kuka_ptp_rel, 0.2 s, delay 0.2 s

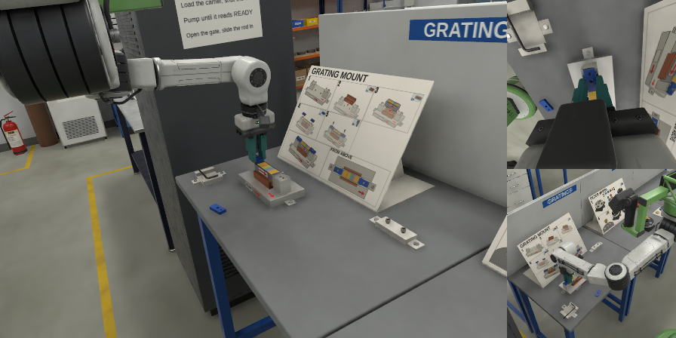R joints -96 78 96 84 -72 -83 -90, 650 422 77, -2 11 -99, 99 17 0, 19. Torso joints 485. Base. Camera 425 -443 447, 21 88 -42, 95 -28 -11

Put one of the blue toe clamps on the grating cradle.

GRIP(34.4)
